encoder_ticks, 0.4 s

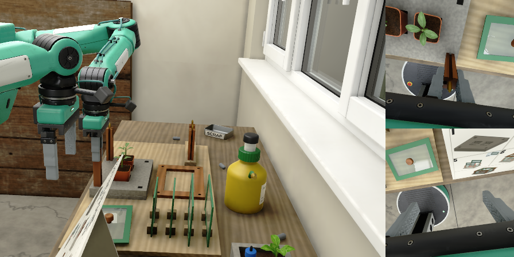R joints 113 76 -99 124 -78 98 -132, 440 -375 243, 0 0 -100, 0 -100 0, 110. L joints 101 6 -102 104 98 -77 96, 448 -94 135, 0 0 -100, -1 -100 0, 19. Torso joints 574. Base. Camera 668 -1088 567, 4 95 -32, 100 -2 6
3339,2911,918,3456,1163,3162,550,110,3196,2112,888,3231,3161,1175,3138,19,574,0,0,2048

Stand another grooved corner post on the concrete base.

3339,2911,918,3456,1163,3163,550,110,3196,2112,887,3231,3162,1174,3139,36,574,0,0,2048
